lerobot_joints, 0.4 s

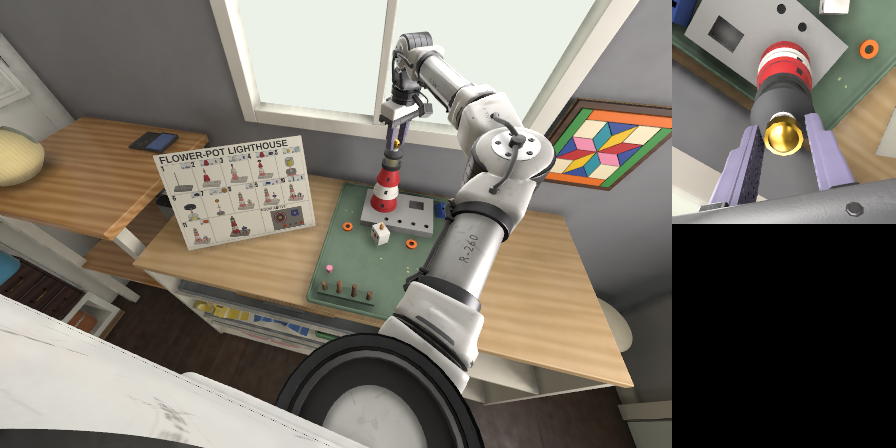R joints 23 104 -94 57 -77 94 158, 894 67 283, 1 -1 -100, -83 56 -1, 34. Torso joints 671. Base. Camera 242 24 697, 60 20 -78, 32 -95 0
{"j1.pos": 22.9, "j2.pos": 103.6, "j3.pos": -94.1, "j4.pos": 57.2, "j5.pos": -77.0, "j6.pos": 93.8, "j7.pos": 158.4, "grip.pos": 31, "t1.pos": 671.0, "forward.pos": 0.0, "left.pos": 0.0, "turn_left.pos": 0.0}

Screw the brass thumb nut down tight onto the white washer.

{"j1.pos": 22.9, "j2.pos": 102.5, "j3.pos": -92.1, "j4.pos": 56.8, "j5.pos": -78.9, "j6.pos": 95.0, "j7.pos": 109.9, "grip.pos": 31, "t1.pos": 671.0, "forward.pos": 0.0, "left.pos": 0.0, "turn_left.pos": 0.0}
